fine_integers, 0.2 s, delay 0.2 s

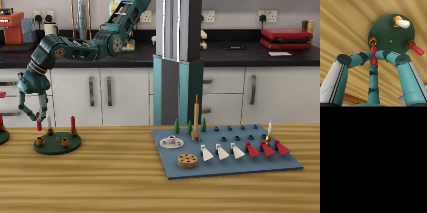R 650 62 123, 0 0 -100, -85 53 0, 9, tips 0 -12 152, 11 7 151, -11 6 152. Base. Camera 1215 1168 600, -68 -65 -35, -69 72 1
65044,6176,12341,15162,-27490,-47,861,0,-1190,15150,1142,659,15138,-1103,637,15153,0,0,0

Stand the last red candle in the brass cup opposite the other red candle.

65180,5610,11931,15043,-27546,-49,0,0,76,14461,-530,-324,14134,568,-347,14074,-1,-1,0
